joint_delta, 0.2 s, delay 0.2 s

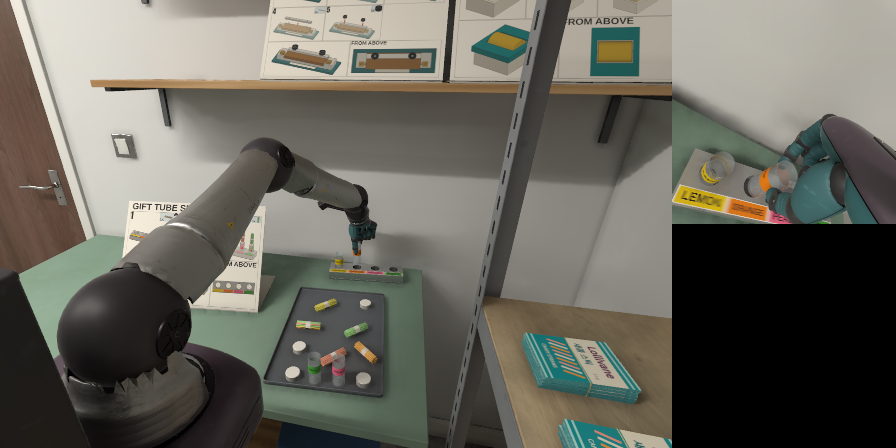R joints 1 76 -26 44 46 30 -28, 810 -111 102, -1 0 -100, 100 -9 -1, 11, tips 15 29 124, 15 67 125, 6 44 67, -10 41 59, -21 40 53. Torso joints 782. Base. Camera -158 -270 612, 89 21 -40, 23 -97 1

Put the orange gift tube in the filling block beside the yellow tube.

R503508503493501492499489t500506498i500494498m500500500r500500500l500500500 B500500500
